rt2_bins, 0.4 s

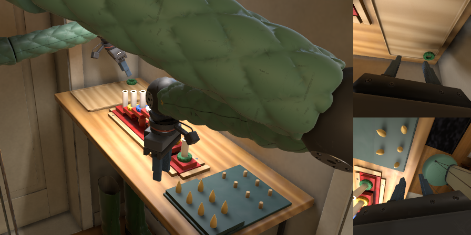R 453 -292 106, -1 0 -100, -97 -23 1, 35. L 896 281 99, 39 -19 -90, 43 90 0, 56. Base. Camera -169 -800 684, 71 53 -47, 62 -78 5

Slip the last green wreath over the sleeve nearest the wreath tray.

0 128 128 128 128 128 128 173 169 154 106 121 113 182 125 128 128 128
